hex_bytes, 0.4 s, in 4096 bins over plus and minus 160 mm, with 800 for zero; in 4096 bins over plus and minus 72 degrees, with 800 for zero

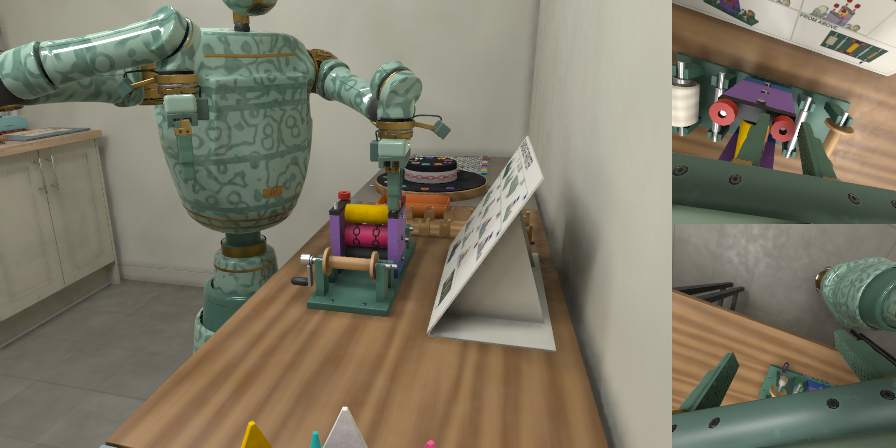R -259 164 868, 0 100 0, -31 0 95, 110. L 105 255 944, 0 100 0, -23 0 -97, 34. Base. Camera 424, -1 30 95, 100 3 0

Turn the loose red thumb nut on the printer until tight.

8008008008008008000007FE8038017FC80729DB1A800800800
